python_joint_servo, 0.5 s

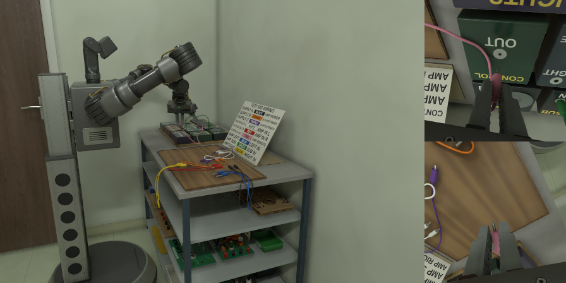R joints 123 23 -103 123 -57 17 128, 433 -64 195, 7 28 -96, -93 36 4, 11. L joints 112 38 -114 103 -59 -9 142, 636 260 130, 48 -9 -87, 20 98 0, 11. Torso joints 634. Base. Camera 39 -1516 501, 35 90 -26, 93 -36 0
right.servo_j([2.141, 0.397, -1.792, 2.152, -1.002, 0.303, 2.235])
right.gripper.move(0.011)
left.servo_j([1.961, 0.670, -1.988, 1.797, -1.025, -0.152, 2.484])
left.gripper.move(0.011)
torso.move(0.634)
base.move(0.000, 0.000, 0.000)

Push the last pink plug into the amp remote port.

right.servo_j([2.115, 0.173, -1.758, 1.924, -0.941, 0.067, 2.470])
right.gripper.move(0.000)
left.servo_j([1.928, 0.665, -2.008, 1.801, -0.996, -0.193, 2.497])
left.gripper.move(0.000)
